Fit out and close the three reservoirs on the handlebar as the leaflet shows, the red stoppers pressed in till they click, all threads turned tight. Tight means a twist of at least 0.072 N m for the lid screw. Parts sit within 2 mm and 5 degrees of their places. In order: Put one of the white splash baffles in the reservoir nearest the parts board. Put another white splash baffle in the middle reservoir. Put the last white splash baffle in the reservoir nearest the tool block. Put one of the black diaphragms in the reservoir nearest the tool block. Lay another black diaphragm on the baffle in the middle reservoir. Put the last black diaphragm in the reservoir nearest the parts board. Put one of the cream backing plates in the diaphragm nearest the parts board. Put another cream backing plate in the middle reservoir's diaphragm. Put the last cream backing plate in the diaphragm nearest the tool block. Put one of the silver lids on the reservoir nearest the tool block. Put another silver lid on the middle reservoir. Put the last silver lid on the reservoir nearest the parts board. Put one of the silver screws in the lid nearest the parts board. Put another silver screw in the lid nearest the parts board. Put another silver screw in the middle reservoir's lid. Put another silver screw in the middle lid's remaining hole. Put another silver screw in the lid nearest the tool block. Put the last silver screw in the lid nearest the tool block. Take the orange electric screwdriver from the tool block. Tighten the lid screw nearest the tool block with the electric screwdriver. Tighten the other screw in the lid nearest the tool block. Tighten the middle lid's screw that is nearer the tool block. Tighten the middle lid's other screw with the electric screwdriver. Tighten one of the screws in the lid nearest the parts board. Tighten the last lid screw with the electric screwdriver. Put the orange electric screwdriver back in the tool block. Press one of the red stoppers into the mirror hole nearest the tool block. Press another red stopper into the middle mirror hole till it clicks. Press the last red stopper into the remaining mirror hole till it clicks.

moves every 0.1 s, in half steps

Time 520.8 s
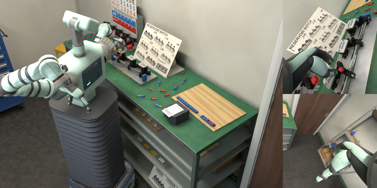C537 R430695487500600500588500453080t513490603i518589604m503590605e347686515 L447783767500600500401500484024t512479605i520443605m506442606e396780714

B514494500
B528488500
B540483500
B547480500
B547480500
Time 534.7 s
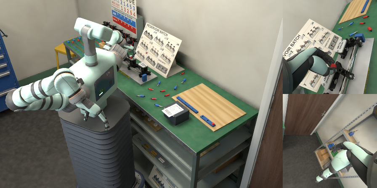C537 R450695461500600500588500453080t513490603i518589604m503590605e368686489 L468786739501600499401501485012t513473605i520449606m506449606e413779685

L495524503e505514487
Le502506496
hold
hold
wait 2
L502498499
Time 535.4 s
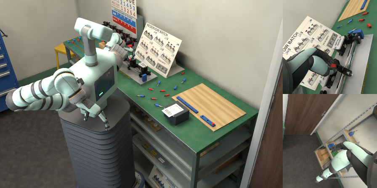C537 R450695461500600500588500453080t513490603i518589604m503590605e368686489 L467789739501600500401501484012t513473605i520449606m506449606e414781684

L503498498
hold
hold
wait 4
L507506503
L511516505
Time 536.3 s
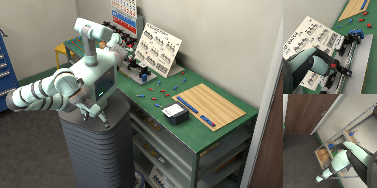C537 R450695461500600500588500453080t513490603i518589604m503590605e368686489 L468790739501600500401501484012t513473605i520449606m506449606e415782684

L509516503
L506510501
L500508500
L500508500
hold
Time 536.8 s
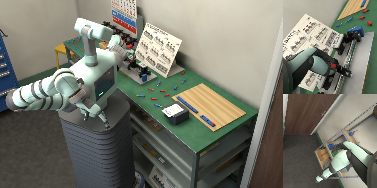C537 R450695461500600500588500453080t513490603i518589604m503590605e368686489 L469793740501600500401501484012t513473605i520449606m506449606e416784682

L503500501
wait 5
Lt500499500m500501500
Lt500499500m500501500
L502498499498498501500t500501500i500499500m500499500
Lt500502500i500498500m500498500
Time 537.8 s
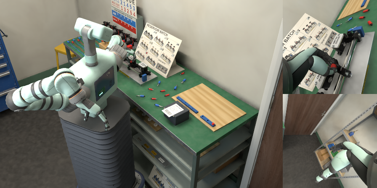C537 R450695461500600500588500453080t513490603i518589604m503590605e368686489 L469794740500600499401500483013t513475605i520449606m506449606e417784682

L501500502500500500500t500503500i500497500m500497500
Lt500503500i500496500m500496500
L502498499t500504500i500494500m500494500
Li500496500
hold
